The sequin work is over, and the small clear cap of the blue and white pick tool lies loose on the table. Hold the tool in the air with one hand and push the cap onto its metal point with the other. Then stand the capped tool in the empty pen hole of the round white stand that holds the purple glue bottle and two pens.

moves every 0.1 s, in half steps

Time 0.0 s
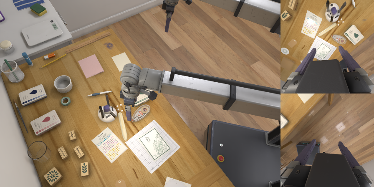C559 R535711481500600500523500597080e557648468 L490711353500600500523500597080e514648347

R502498498500500500460 L502498500500500500460
R493498489502498502460 L494498505500498502460
R482496476503498506460 L483498517498496506460
R462496455505496514500 L463496533495494514500
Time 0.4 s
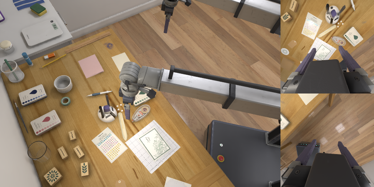C559 R533711478497600502522499598072e557648466 L487711355498600499521502598076e513648349

R445494435506494521460 L446494548494490520500
R431492416508490525466 L433492563494486526464
R423488409508490529500 L426488568494484528500
R418484403507490531500 L422484574496486530500
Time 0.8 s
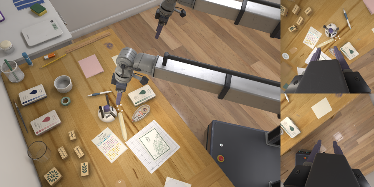C559 R518709461479598506516497599036e554648450 L473710368481598493510509599040e510648362

R418480405506492531500 L422482572500486530500
R418476405504492530500 L422478572502486530500
R418472405503492532500 L422474572501486532500
R420470405501492532500 L424472570503488532500
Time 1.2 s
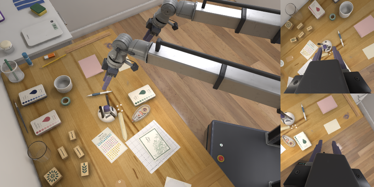C559 R500705442459591508511496599033e551648432 L457706383461592491499509600036e505648377

R420466405499492532500 L424470572506488531500
R421464407500494530500 L424468568508488529500
R427464412500494530500 L428468566508490529500
R440466427498494524500 L441470553508494525500
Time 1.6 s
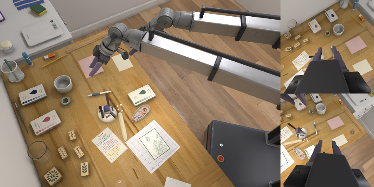C559 R484699423441581505507498600033e547648417 L442700397444583492490503599036e500648390

R456474446497496518500 L459476539507496517500
R474482470497498510500 L478484522503498510500
L493490509
R500494496
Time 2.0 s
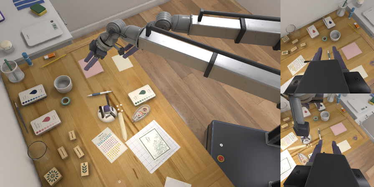C559 R479697418436577503506500600033e544648412 L437698401440580492488500599036e498648395

R504494498500500502500
R502496500
hold
R502498500
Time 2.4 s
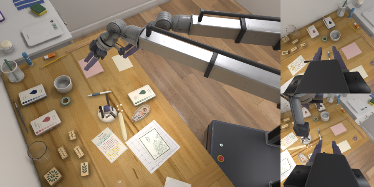C559 R480696418436577503506500600033e545648412 L437698401440579493488500599036e498648395

hold
hold
R502496500
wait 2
R502500498 L502500498
R502508498e500510500 L502506498e500510500
R502518498e500522500 L502518500e500522500
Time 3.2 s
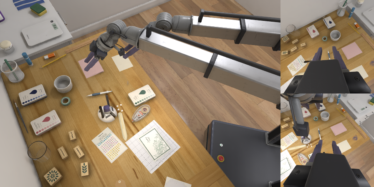C559 R480697418436577503506500600033e545649412 L437699401440579493488500599036e498649395

R502530500e500532500 L502530500e500532500
R502540500e500542500 L502540500e498542500
R502550500e496546500 L502550498e496546500
R502558500e492546499 L500556498e490546499
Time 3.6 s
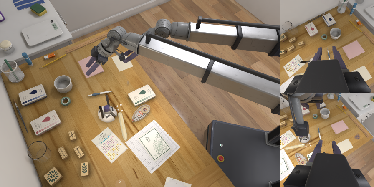C559 R480706418436577503506500600033e545657413 L437708401440580493488500599036e498657395

R502556500e492546499 L500556500e492546499
R502552498e496548500 L502552500e498548500
R502552498e498546500 L504552500e500546500
R502550498e498546500 L502550500e500546500
